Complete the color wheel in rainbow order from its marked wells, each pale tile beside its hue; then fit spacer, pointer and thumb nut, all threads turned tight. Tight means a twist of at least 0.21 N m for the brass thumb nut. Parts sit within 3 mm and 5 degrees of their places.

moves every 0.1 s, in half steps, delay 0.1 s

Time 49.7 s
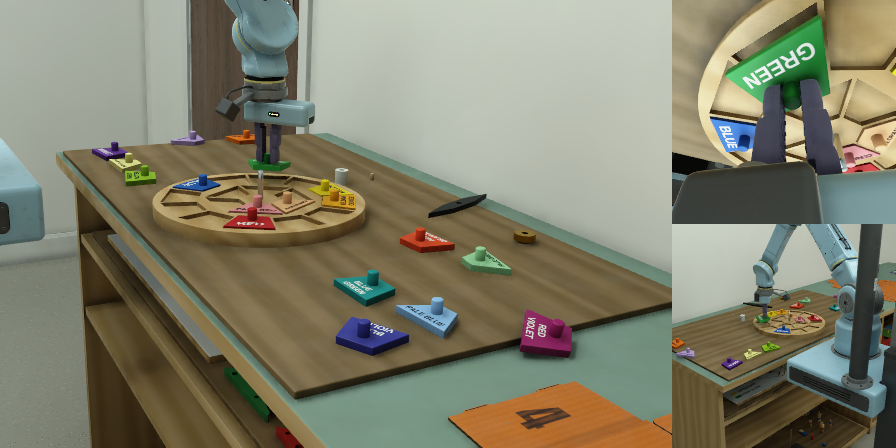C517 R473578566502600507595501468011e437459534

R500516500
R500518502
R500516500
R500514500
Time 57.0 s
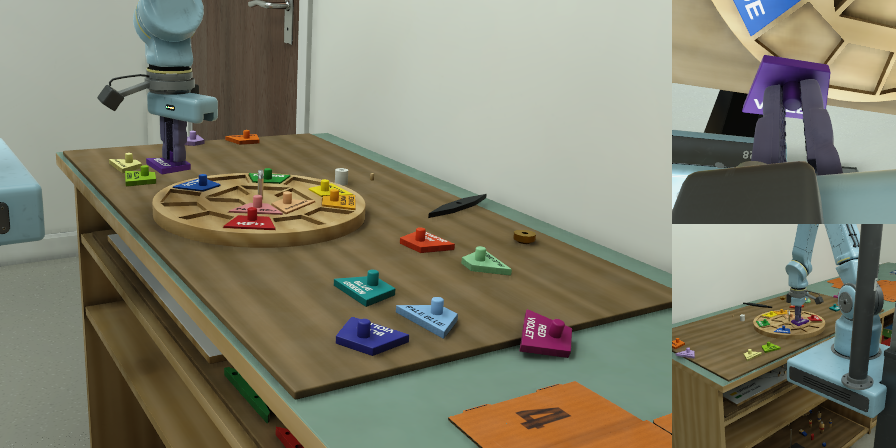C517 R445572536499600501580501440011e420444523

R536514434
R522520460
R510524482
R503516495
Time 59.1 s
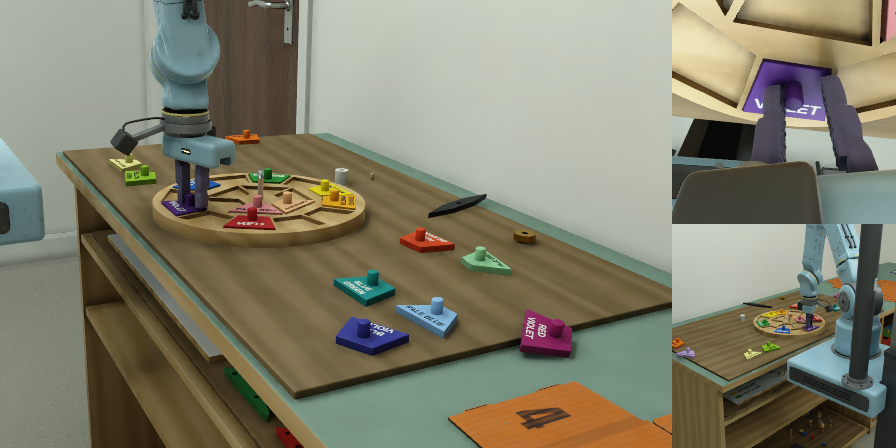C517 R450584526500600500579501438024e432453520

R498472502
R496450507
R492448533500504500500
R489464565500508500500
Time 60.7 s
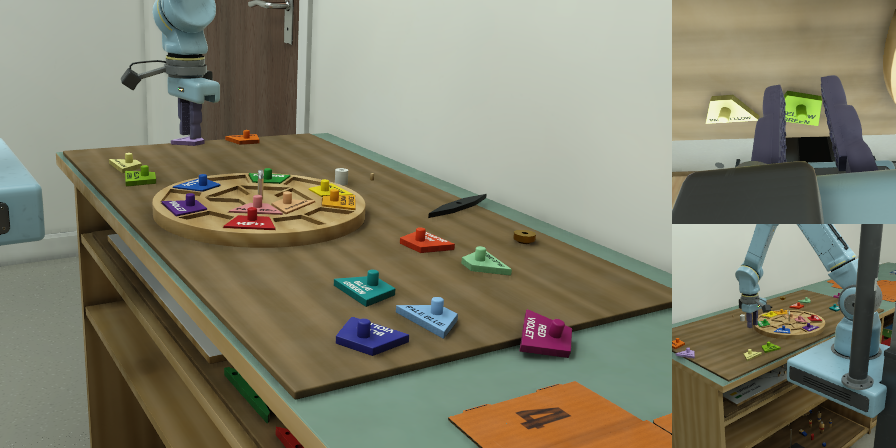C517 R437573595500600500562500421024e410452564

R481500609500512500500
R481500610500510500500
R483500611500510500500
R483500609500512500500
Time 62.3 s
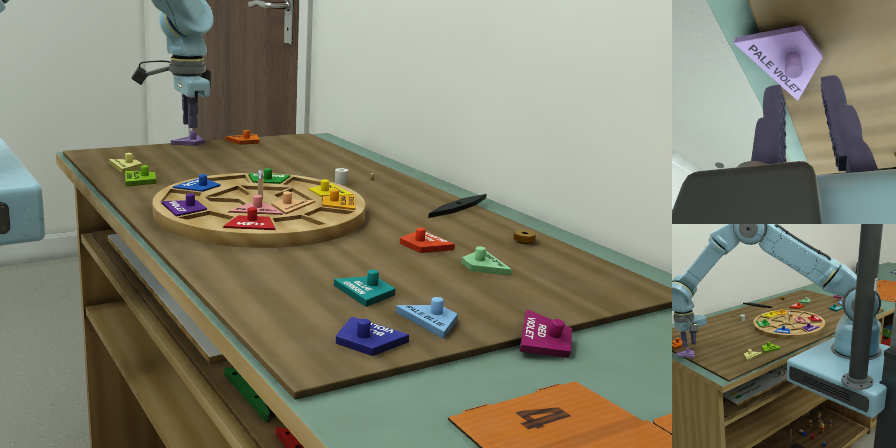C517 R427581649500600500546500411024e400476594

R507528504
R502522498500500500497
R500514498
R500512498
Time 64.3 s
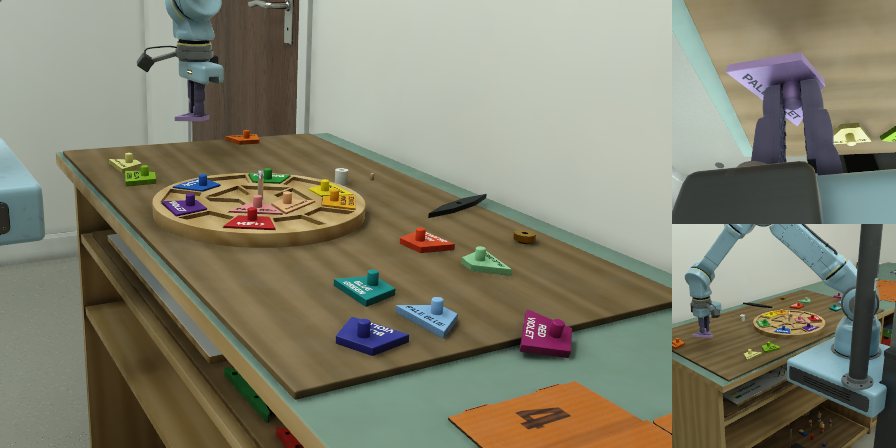C517 R435572628500600501563501423011e407460577

R530500394498470500500
R530500394500470500500
R529500392500470502500
R529500392498472500500
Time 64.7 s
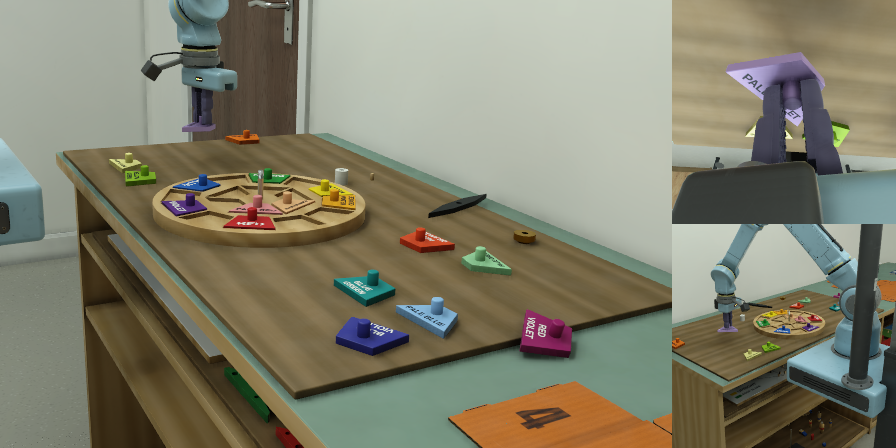C517 R441572608500600501577501437011e412456567

R530500394498472500500
R531500392500470500500
R531500392500470500500
R529500394500472500500
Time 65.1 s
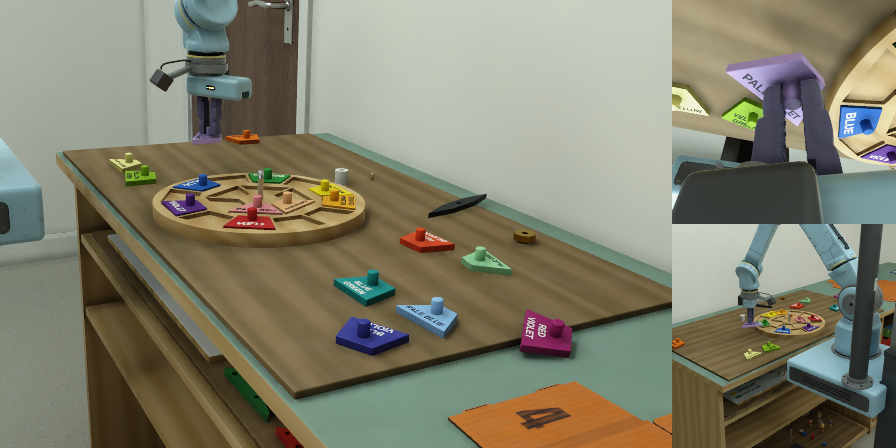C517 R449572581500600501591501458011e420450548

R528500396500472500500
R530500394498470500500
R531500392498472500500
R529500394500472500500
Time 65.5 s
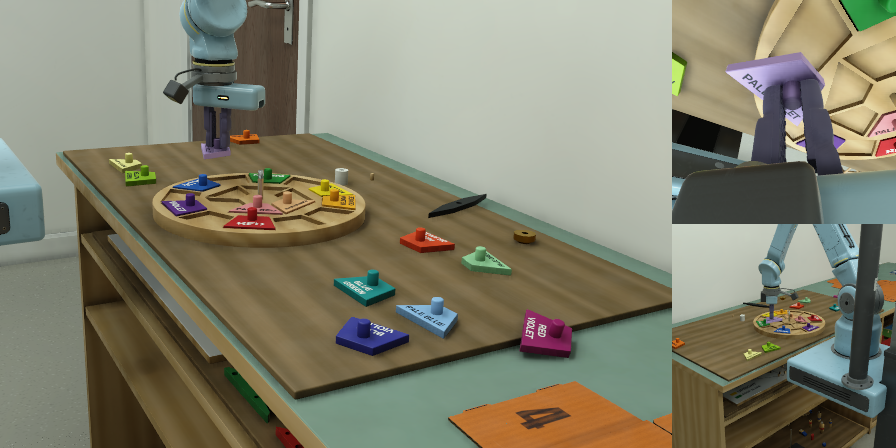C517 R455572559500600500598500479011e425449532

R529502394500472500500
R525508407500474500500
R521514425500480500500
R515522454500486500500
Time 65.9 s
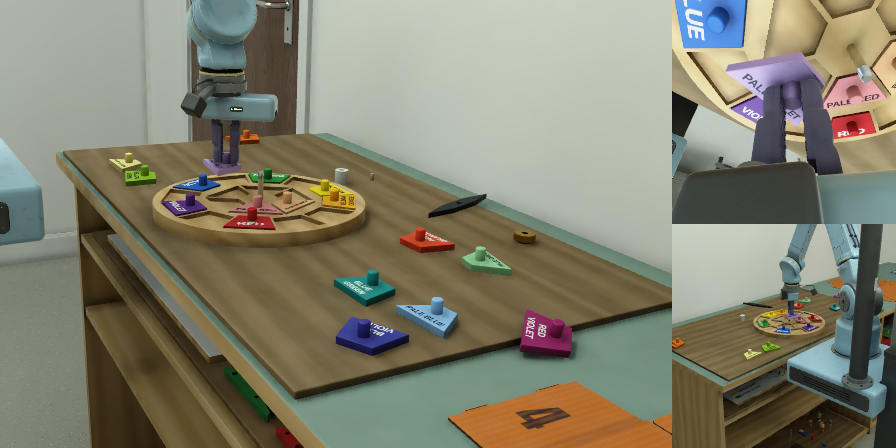C517 R462573537500600501600500498011e429450517

R507524479
R501518494498498500500
hold
R500500500
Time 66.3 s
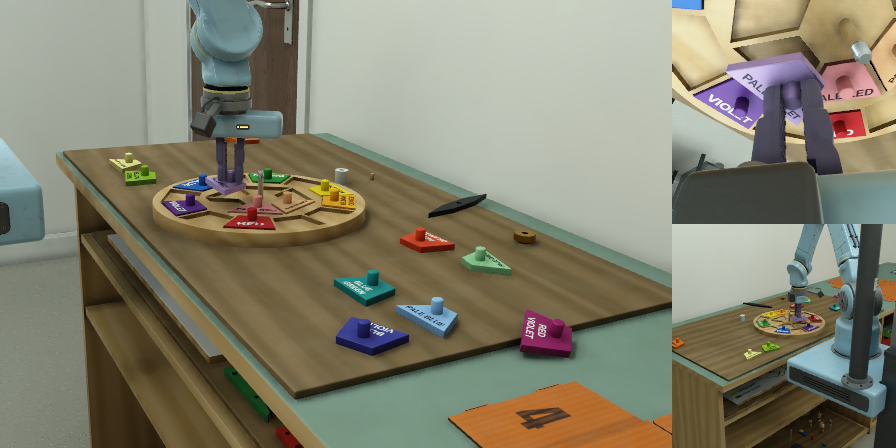C517 R463577533500600500600500503011e431452516

hold
hold
hold
R500510500
R498522500
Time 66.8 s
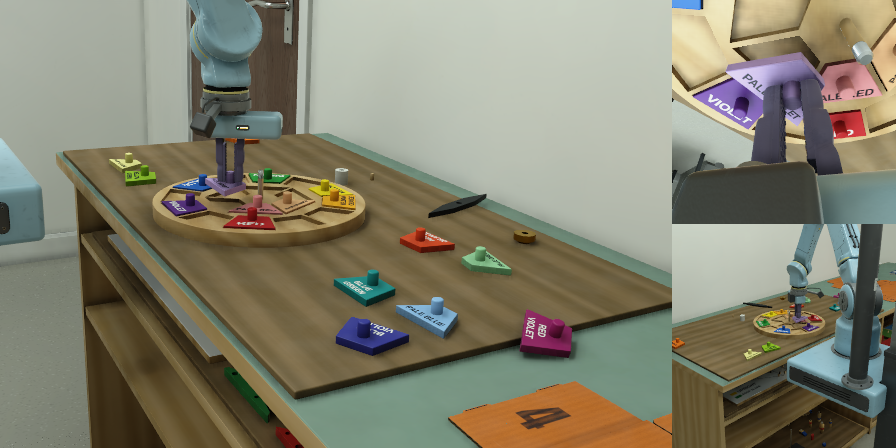C517 R463577533500600500600500503011e431452516

R500524500
R500520500
R500518500
R500518500
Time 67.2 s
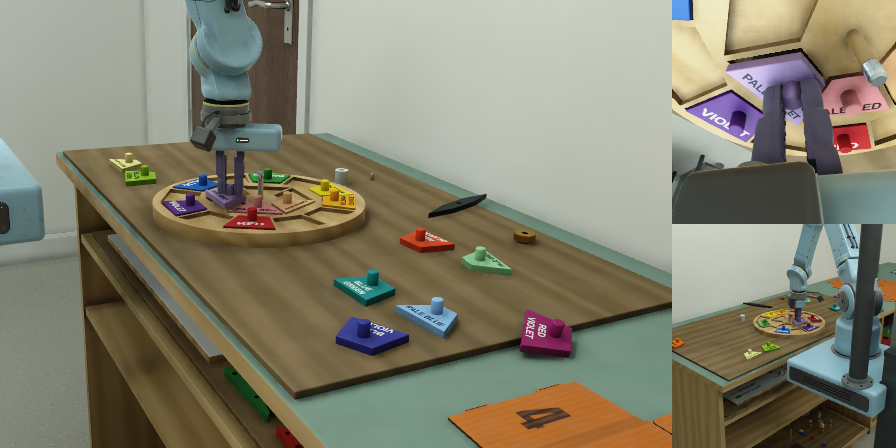C517 R463583533500600500600500503011e435456518

R500510500
hold
hold
R500500500500500500513
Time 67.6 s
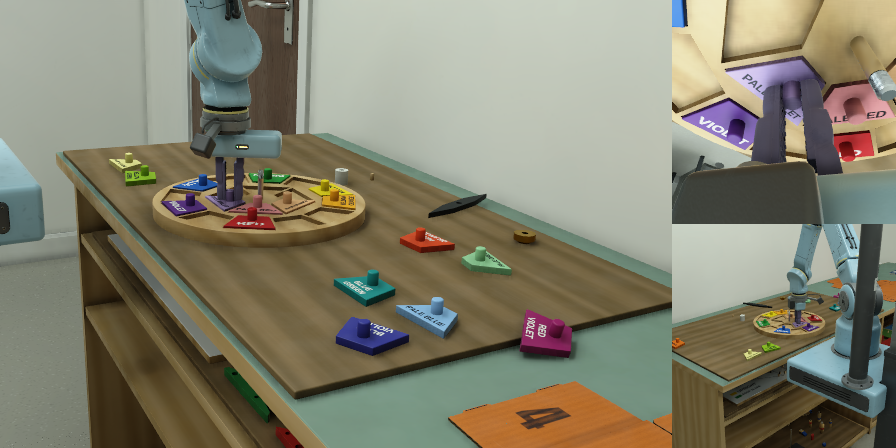C517 R463584533500600500600500503011e436456518

hold
hold
hold
hold
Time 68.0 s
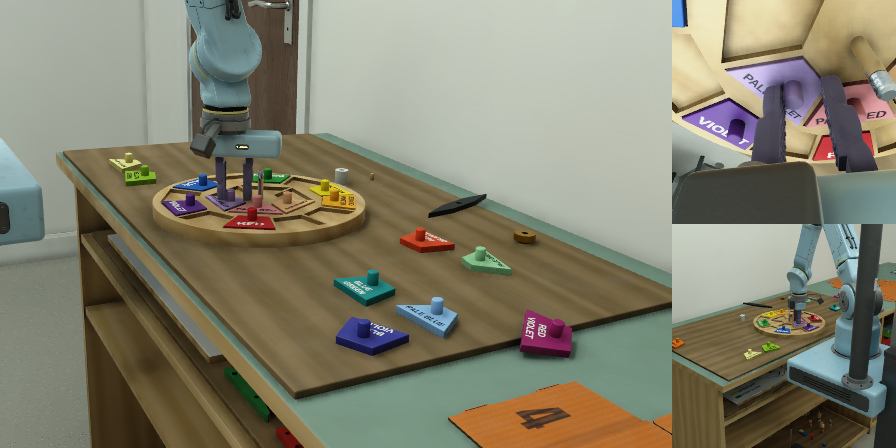C517 R463584533500600500600500503024e436456518

hold
R498486500
R496458501
R494446517
R496456546
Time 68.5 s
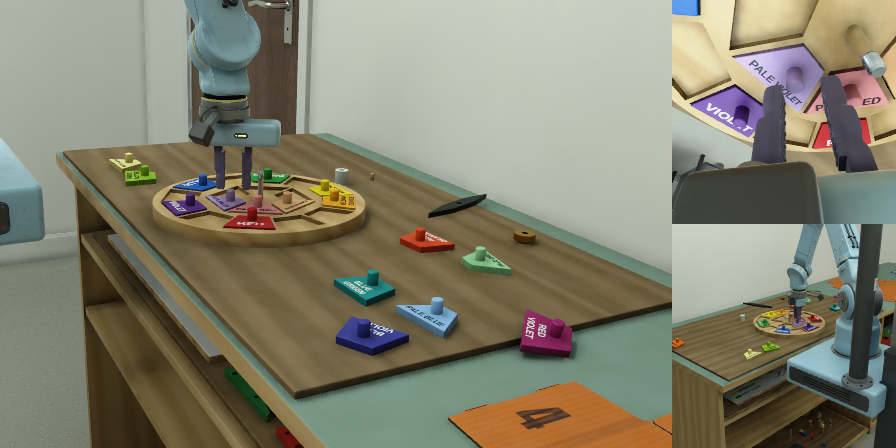C517 R462577534500600500600500503024e431452517

R497474577
R494488597
R494496605
R495500610
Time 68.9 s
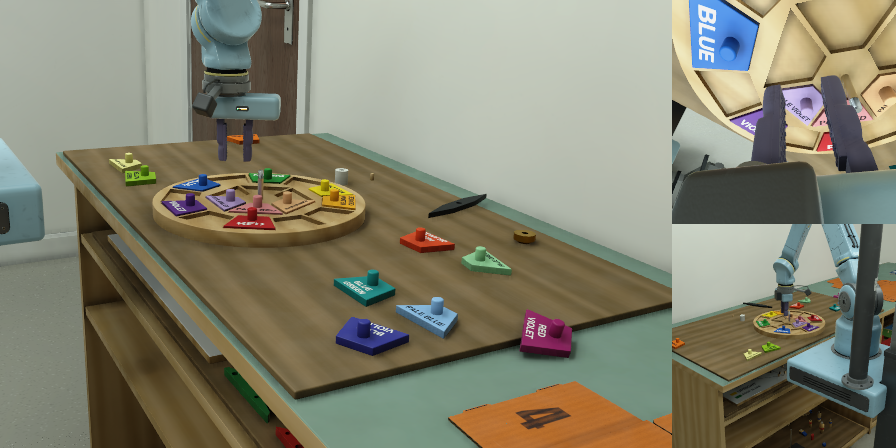C517 R461573553500600500600500503024e428451528

R493502609
R493500609
R493500609
R491500609502498500500
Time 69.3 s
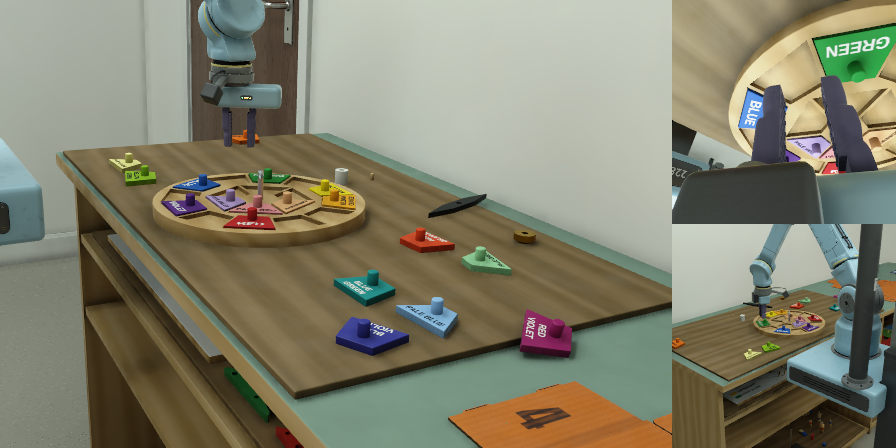C517 R459573574500600500600500503024e428453539

R494500607
R494500607
R494500607
R494500607
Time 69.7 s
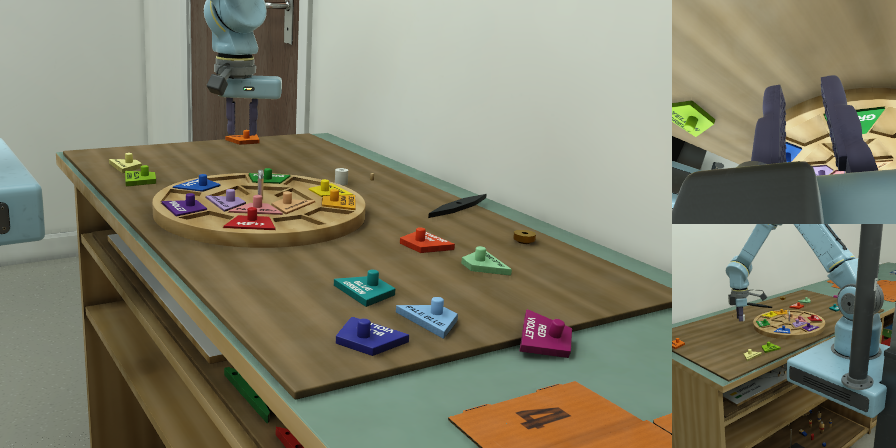C517 R457573600499600500600501504024e428460556

R493500609
R494500607
R494500607
R494500607
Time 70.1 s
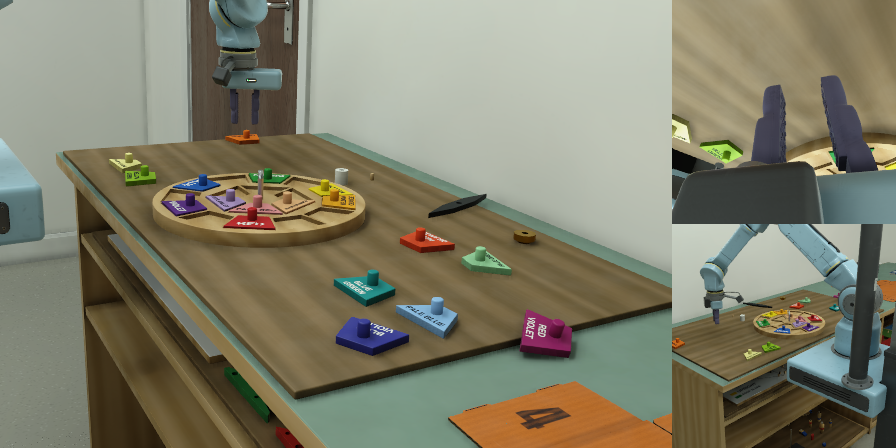C517 R456573621499600500600501504024e427466566

R494500607
R494502607
R494510597
R496524581
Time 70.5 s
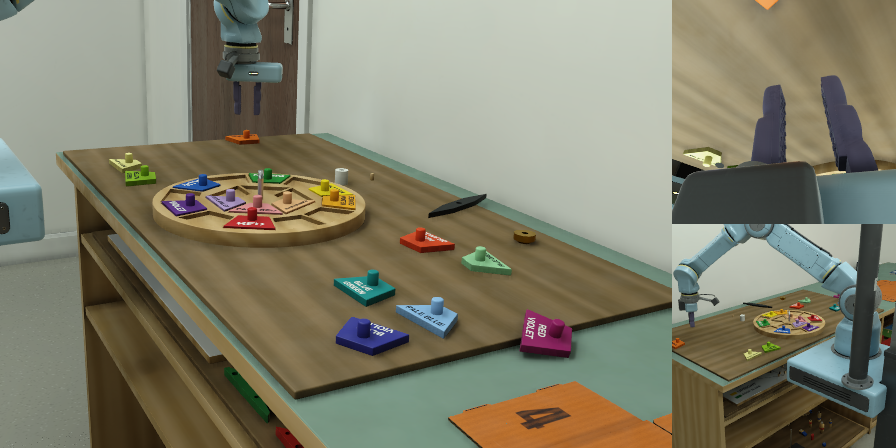C517 R454574644499600500600501504024e424477580

R498534553
R498536526
R500524508
R502510500
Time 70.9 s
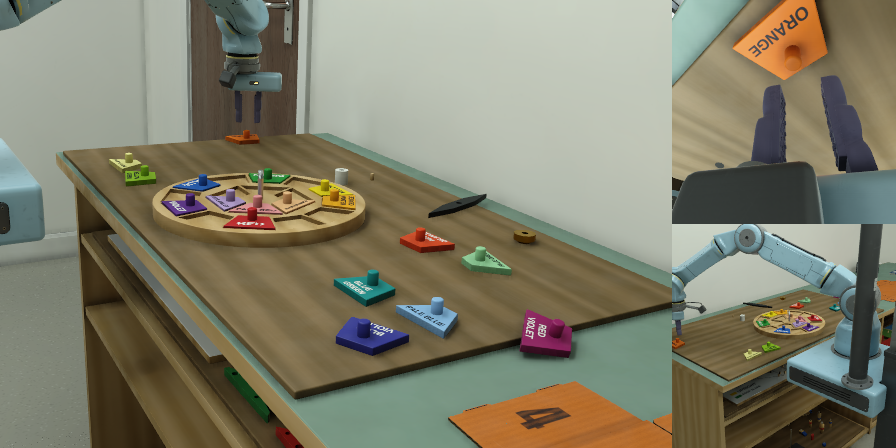C517 R453581654499600500600501504024e424490589

R500502500
hold
R500500500500498500500
hold
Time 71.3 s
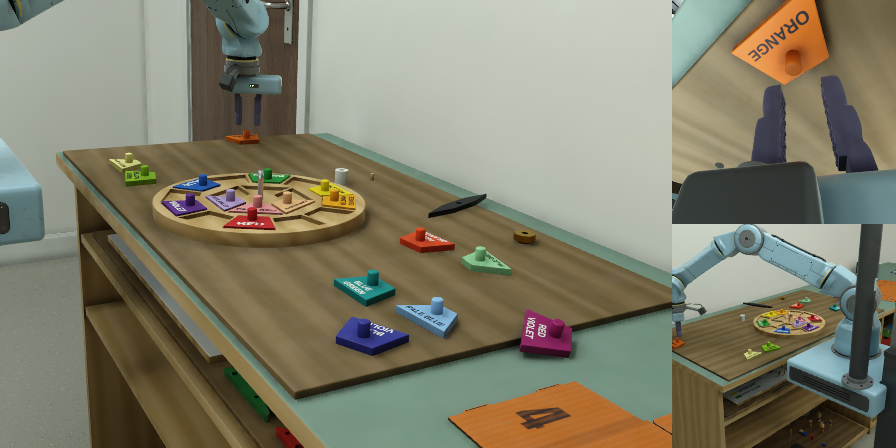C517 R453581654499600500600501504024e424490589

hold
R499512506
R497524514
R500528510
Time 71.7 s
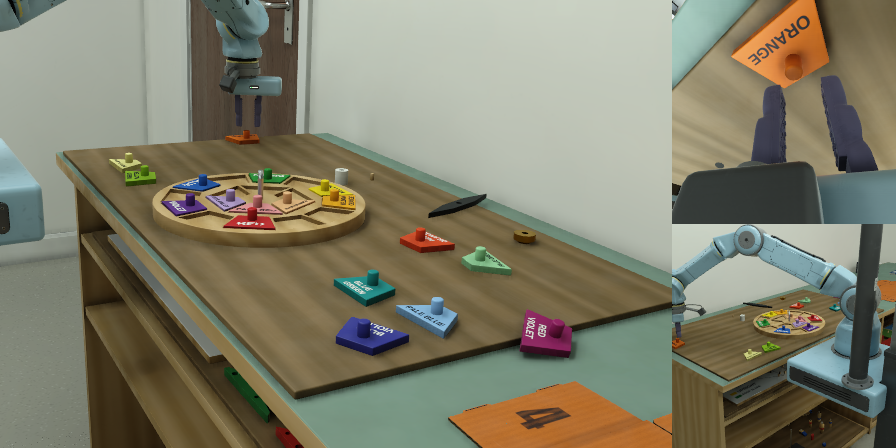C517 R453584656499600500600501504024e424492590

R502524502500500500496
R504516501
R502512500500500500478
hold
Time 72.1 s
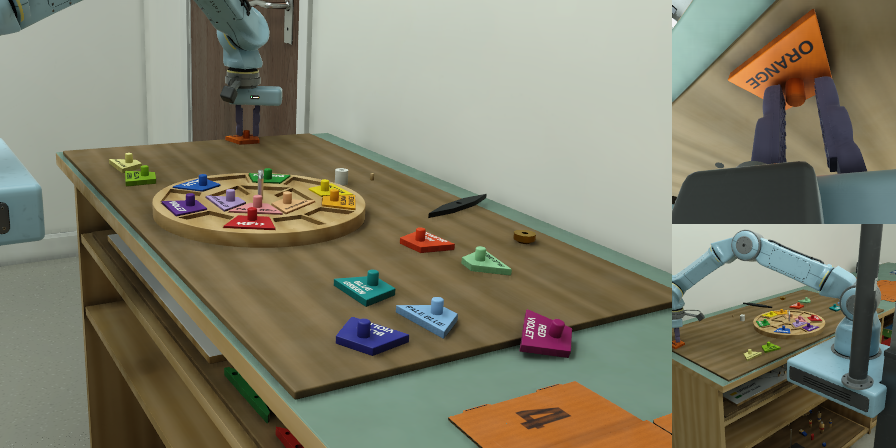C517 R453587656499600500600501504018e424495591

hold
hold
R500496500
R500478500
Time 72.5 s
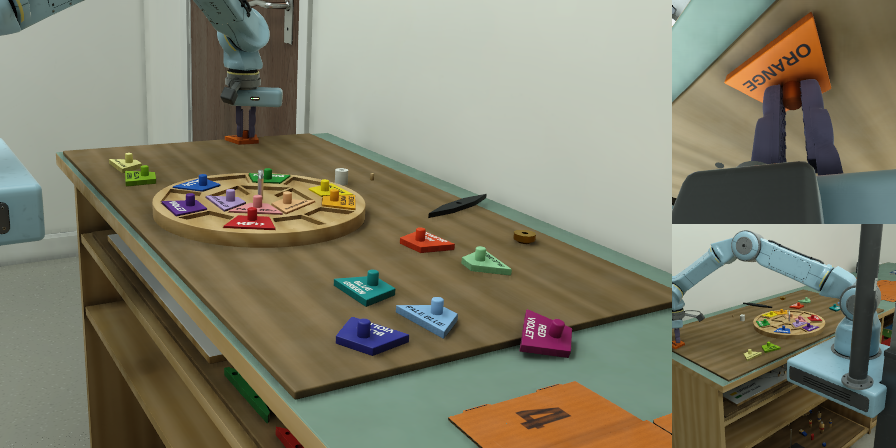C517 R453587656499600500600501504011e424495591

R500458498500502500500
R506442485500508500500
R512436468500518500500
R520448439500534500500
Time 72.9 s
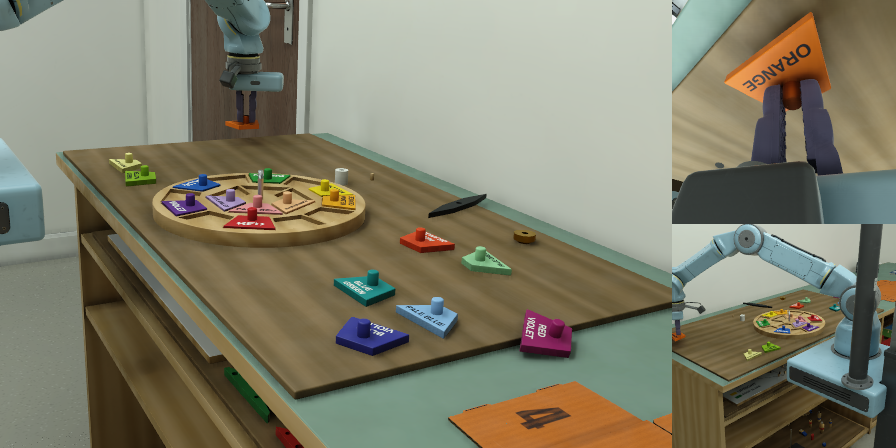C517 R454578654499600501600501500011e423490589

R528470416500548500500e513438445
R533488403500554500500
R533496399500556500500
R533500401500558502500
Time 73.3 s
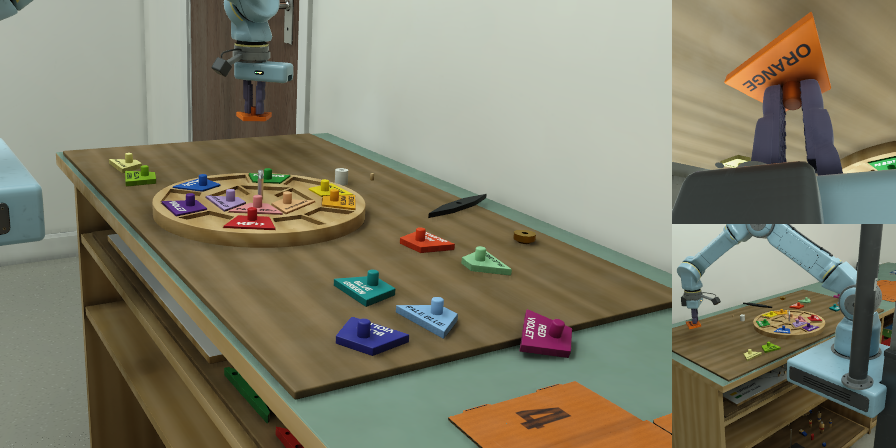C517 R461572633500600501592500460011e426474575

R533500401500556502500
R535500399500556500500
R533500401500556500500
R533500401498556500500
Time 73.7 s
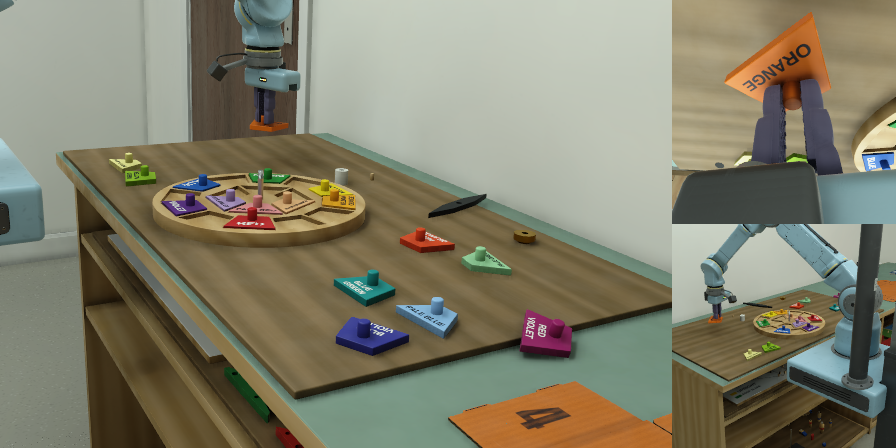C517 R468572614500600501570501429011e427468568

R533500401498556500500
R533500401500556500500
R533500401500556502500
R533500401500556502500
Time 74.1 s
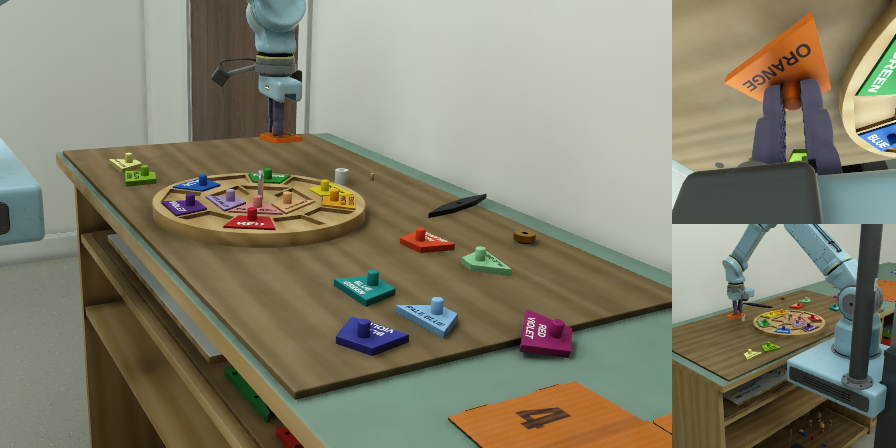C517 R477572590500600501529501404011e429462557

R533500401500554500500
R533500401500556500500
R533500399500556500500
R533500401500556500500
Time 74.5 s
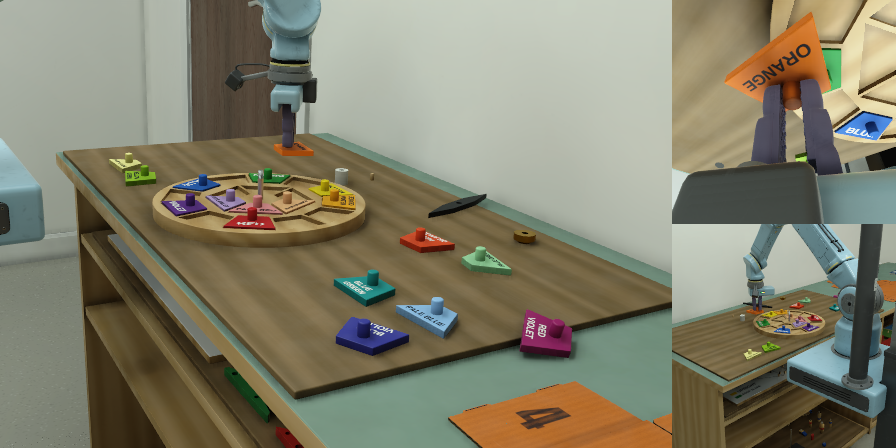C517 R484572569500600501488501401011e432461549

R533500399500556500500
R533498401500556500500
R533500401500556500500
R535500401500556500500
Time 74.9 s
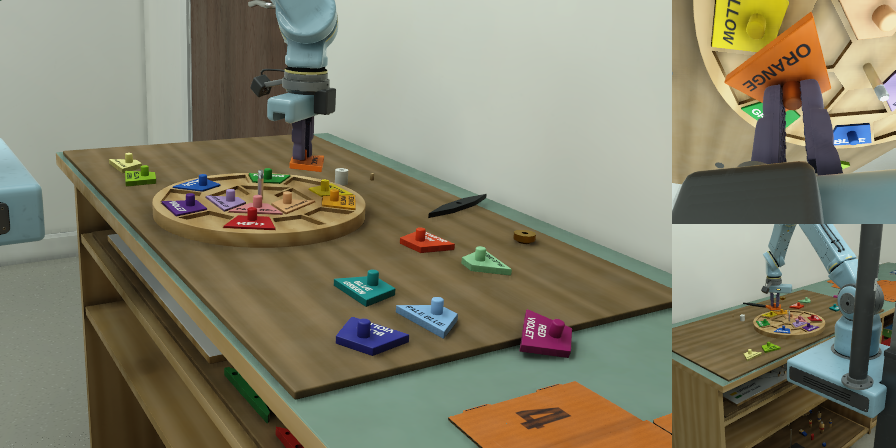C517 R492572547500600501448501415011e436461541

R533502403498554502500
R528508412500548502500
R524514432500538500500
R514520458500526498500
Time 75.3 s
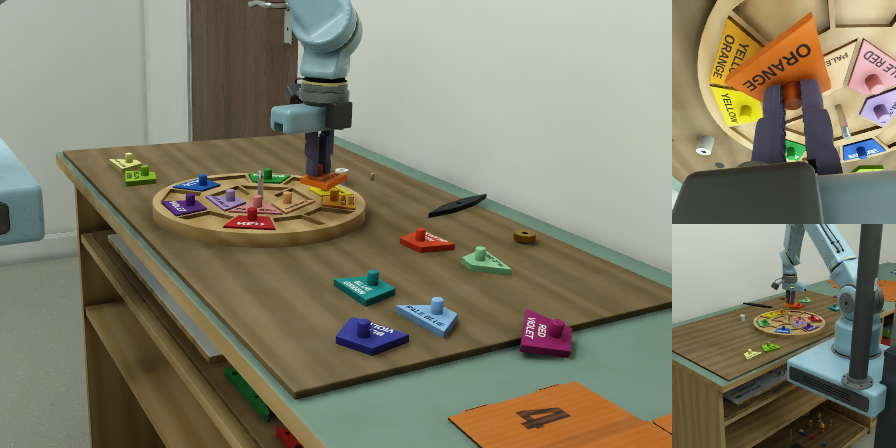C517 R498574528499600501421500439011e441464535

R506524481498512500500
R501516496
R502506500500500500500
hold
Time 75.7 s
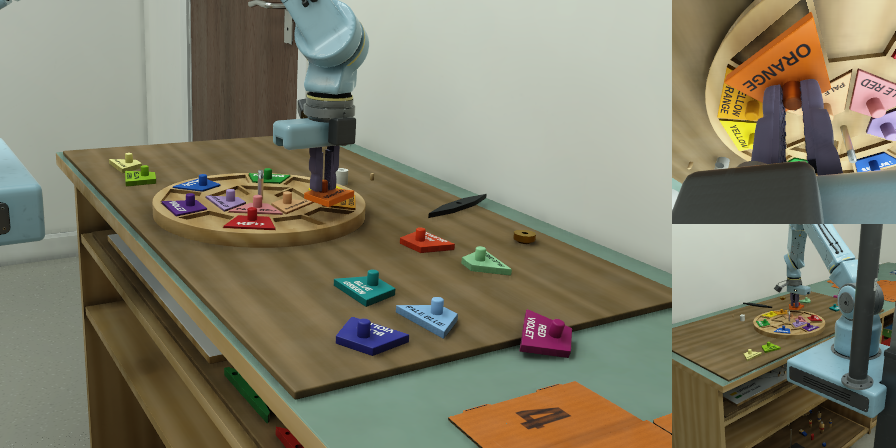C517 R499577526500600500418500443011e443467534

R500500500
R500502500
R500512500
R502524502500498500500
R502526502
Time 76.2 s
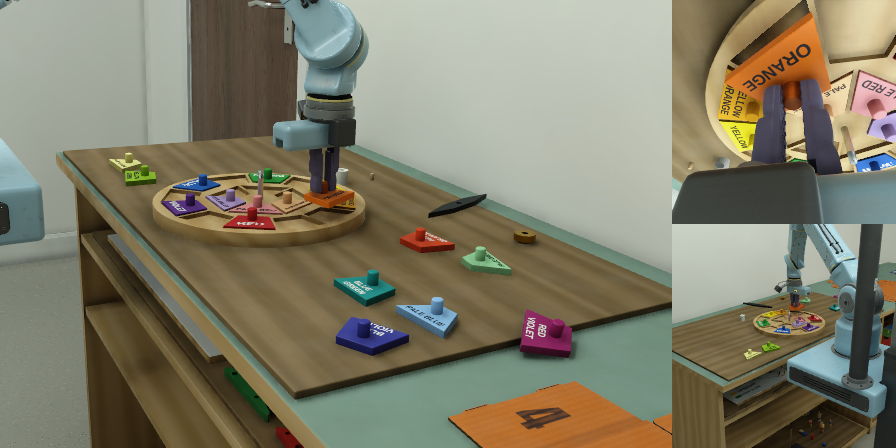C517 R499578526500600500418500443011e444467534

R500520500
R500518498
R500518500
R500510500
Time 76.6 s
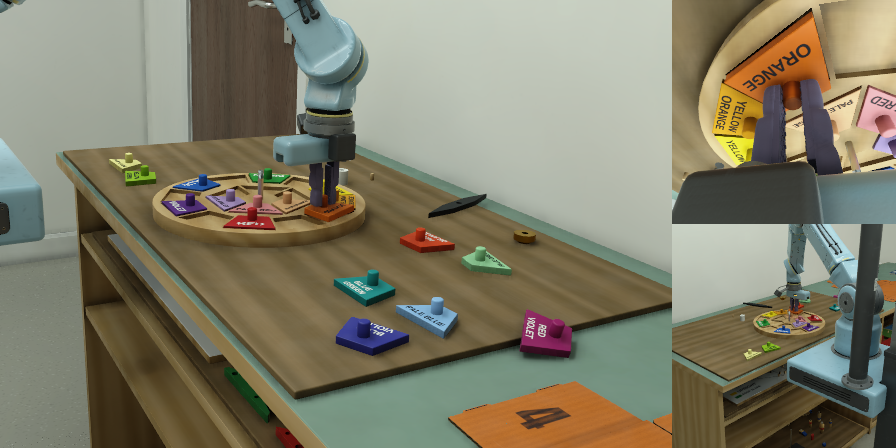C517 R499583526500600500418500442011e446470534

hold
hold
R500502500500500500513
hold
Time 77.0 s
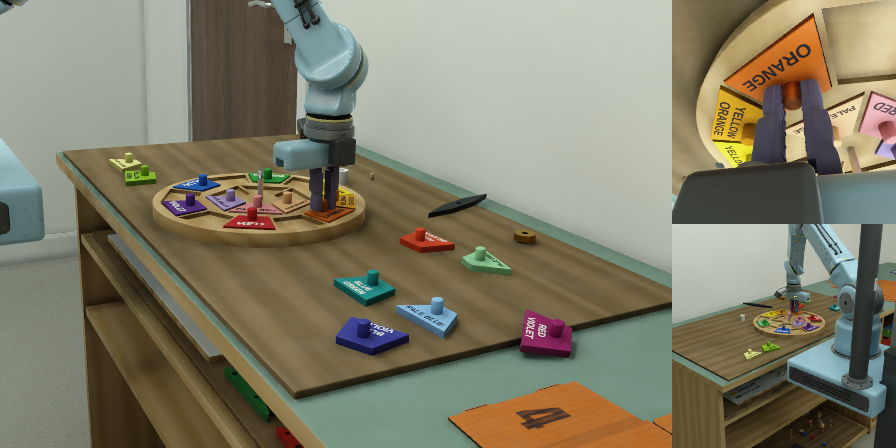C517 R499584526500600500418500443015e447471534

hold
hold
R502484500
R503458503
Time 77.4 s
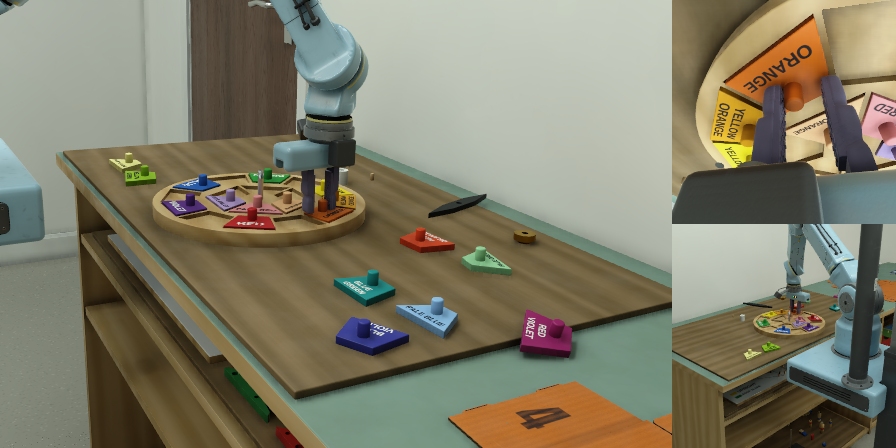C517 R499583526500600500418500443024e446470534

R500438498500494500500
R496436489500484500500
R492448480500470500500
R486466470500456500500
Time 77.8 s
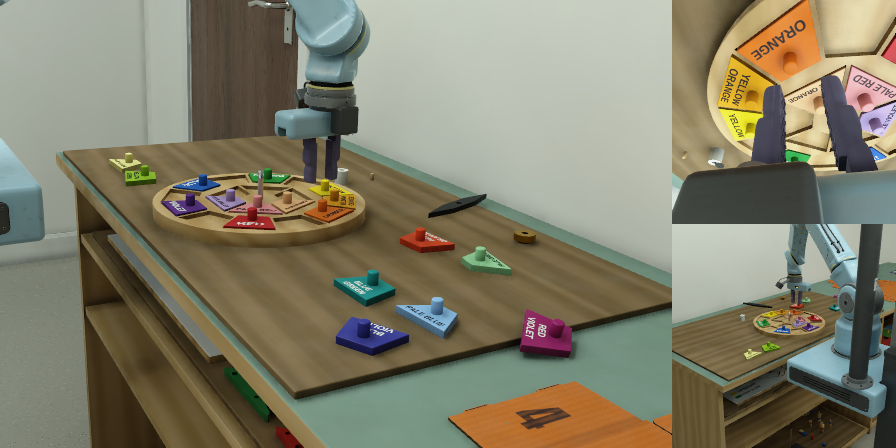C517 R499571524500600500426500433024e440463531

R482482461500448500500
R483494459500444500500
R484500463500448500500
R486504470500456500500
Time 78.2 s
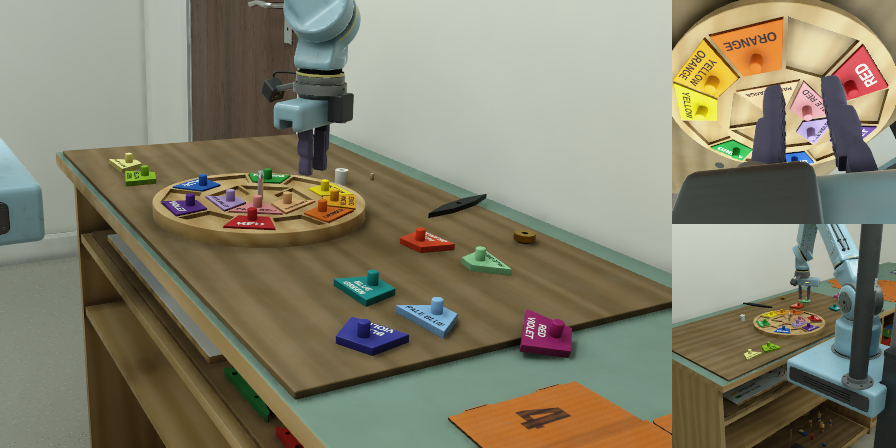C517 R495568516500600501457500410024e438459522

R489508477500466500500
R493512484500478500500
R496510491500488500500
hold
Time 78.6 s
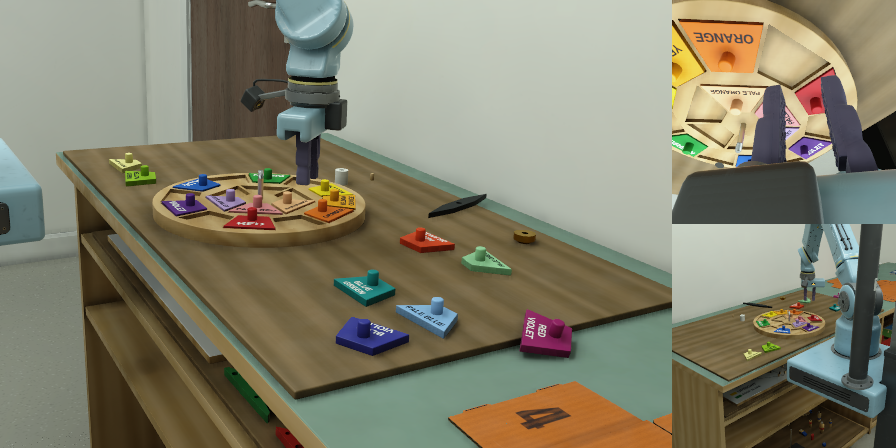C517 R494570512500600501475501403024e438459517

R500502500
hold
hold
B500497500
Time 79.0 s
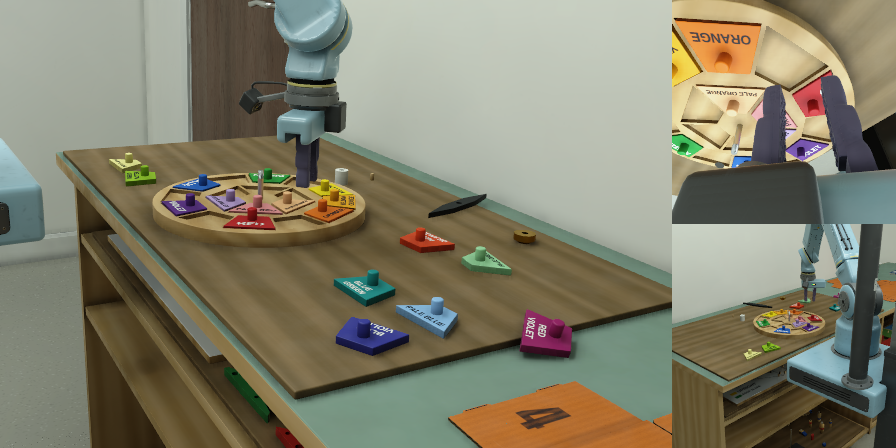C517 R494571512500600501475501403024e439459517

B500489500
B500478500
B499466500
B499456499
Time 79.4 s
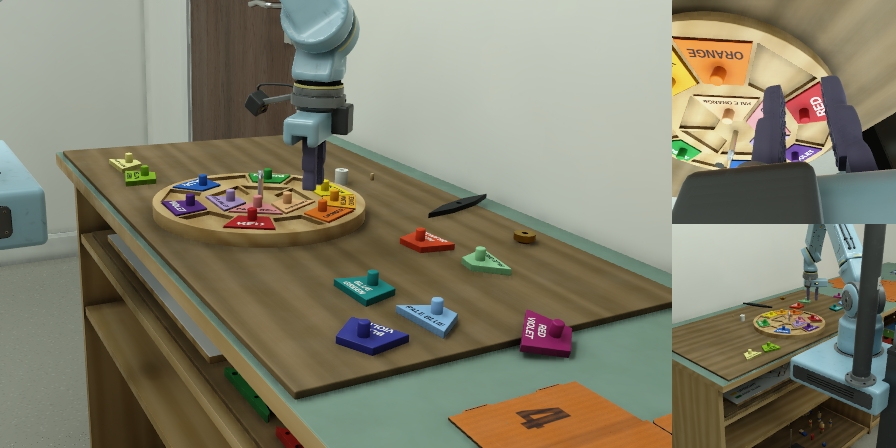C517 R498571505500600501475501403024e443459510

B499448499
B499442499
B499437500
B499436500
